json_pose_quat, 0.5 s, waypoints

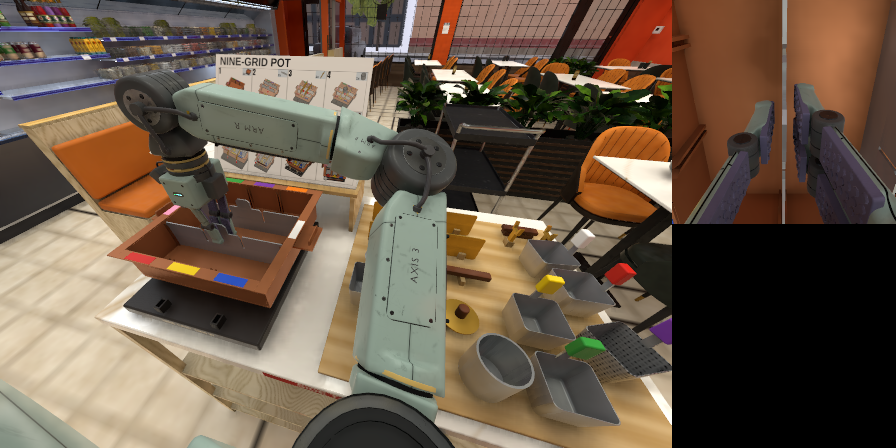R 468 380 1023, 0 0 -100, 99 12 0, 14. Base. Camera 235 31 1342, 71 27 -65, 36 -93 0
{"arm": {"position": [0.468, 0.380, 1.023], "rotation": [0.001, 0.664, 0.747, 0.002], "gripper": 0.014}, "base": [0.000, 0.000, 0.000]}

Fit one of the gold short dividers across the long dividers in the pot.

{"arm": {"position": [0.471, 0.369, 1.067], "gripper": 0.030}}
